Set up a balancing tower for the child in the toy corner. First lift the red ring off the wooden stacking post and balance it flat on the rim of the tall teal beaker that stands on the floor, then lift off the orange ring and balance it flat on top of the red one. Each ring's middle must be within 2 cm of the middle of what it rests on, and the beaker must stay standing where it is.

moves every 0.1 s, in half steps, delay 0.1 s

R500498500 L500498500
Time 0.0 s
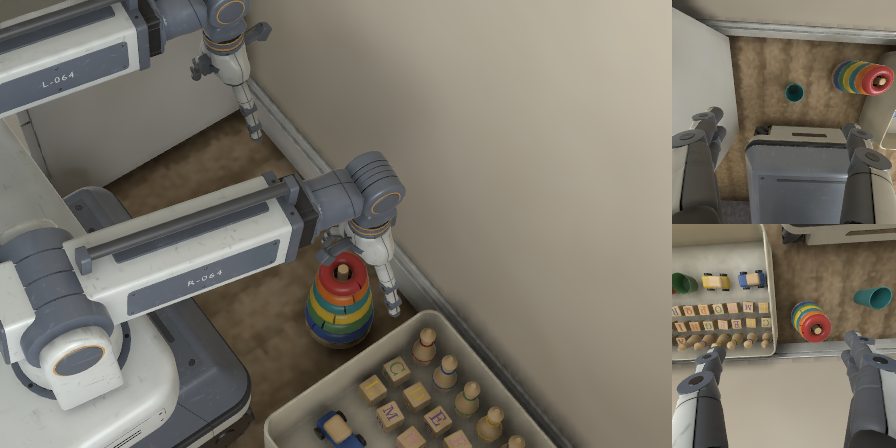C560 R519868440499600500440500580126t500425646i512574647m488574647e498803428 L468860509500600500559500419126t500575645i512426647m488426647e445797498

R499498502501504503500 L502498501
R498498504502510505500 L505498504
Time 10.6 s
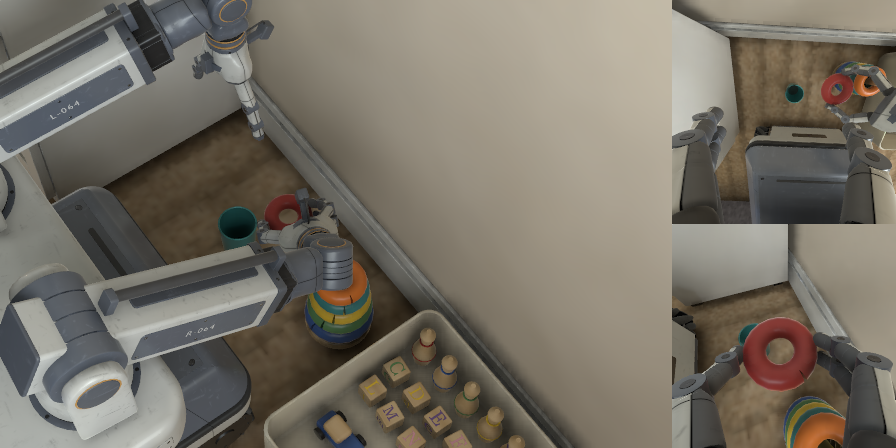C560 R490907485473567570593500536074t500450645i512539646m488542646e489854429 L469860510500600500559500419126t500575645i512426647m488426647e447803498

R413534550502482501500
R421548543500484500500
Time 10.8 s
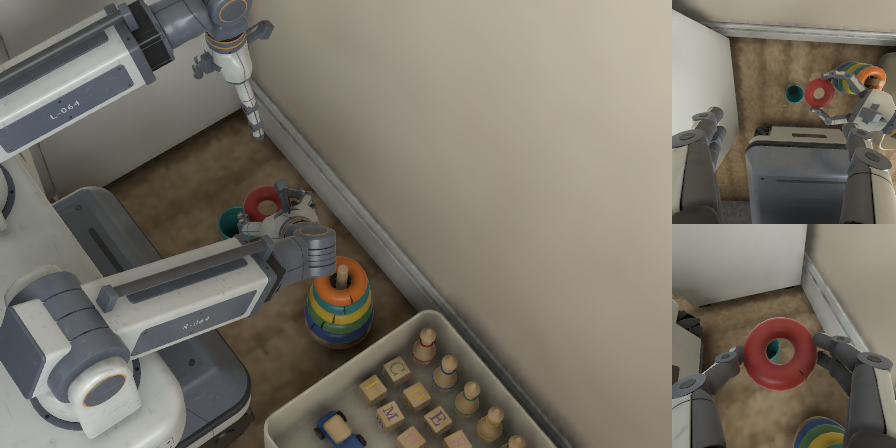C560 R481910491469566568591500542074t500450645i512539646m488542646e484857435 L469860510500600500559500419126t500575645i512426647m488426647e447803498

R435562536500488500500
R457570522500492500500
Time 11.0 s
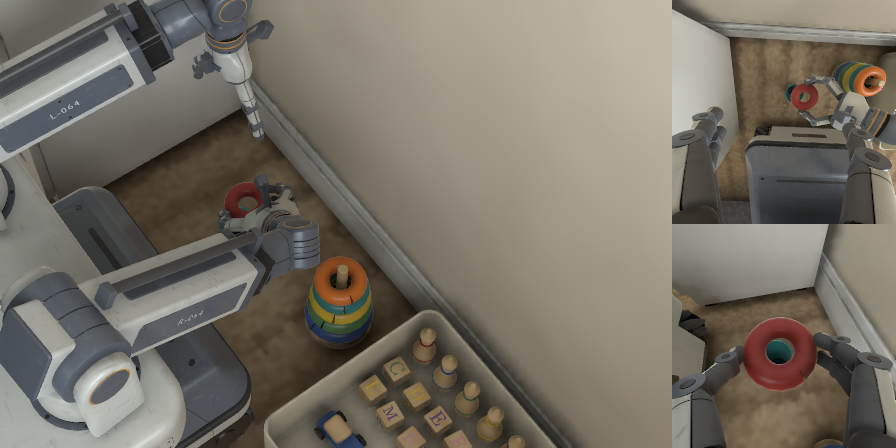C560 R472918496465566566588500547074t500450645i512539646m488542646e478864441 L469860510500600500559500419126t500575645i512426647m488426647e447803498

R478566510
R492552503
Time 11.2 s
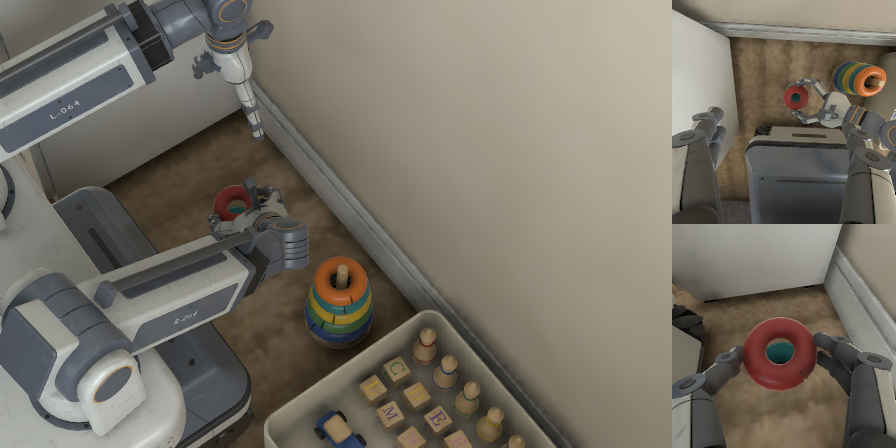C560 R469923497464566565587500549074t500450645i512539647m488542646e477867442 L469860510500600500559500419126t500575645i512426647m488426647e447803498

R497534501
R500516500
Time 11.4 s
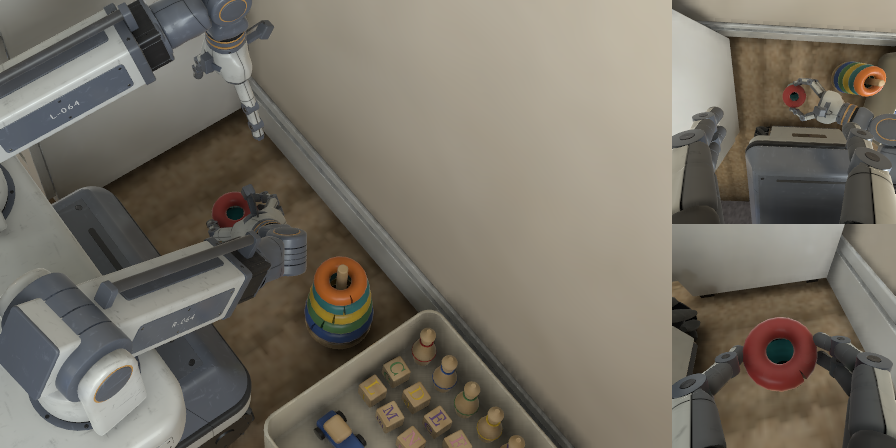C560 R468928497464566566587500549074t500450645i512539647m488542646e477872443 L469860510500600500559500419126t500575645i512426647m488426647e447803498

hold
hold
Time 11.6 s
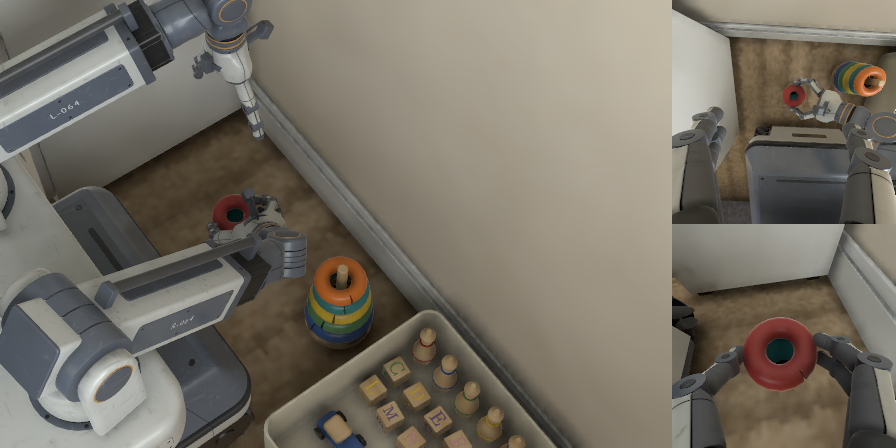C560 R469930497464566566587500549074t500450645i512539647m488542646e477874443 L469860510500600500559500419126t500575645i512426647m488426647e447803498

hold
R501498498
